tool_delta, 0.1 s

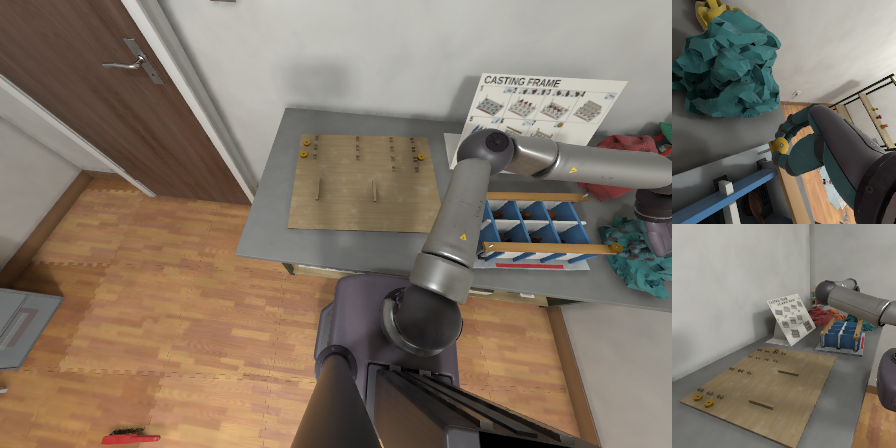R 741 555 208, 0 100 1, 68 1 -73, 19, tips 17 29 124, 25 63 126, 7 64 126, -10 43 56, -22 41 51. Base. Camera 672, 0 90 44, 100 0 0

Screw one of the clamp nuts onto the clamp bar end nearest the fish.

R498500500499500576485t499509498i498494498m499493497r500500500l501499501 B500500500
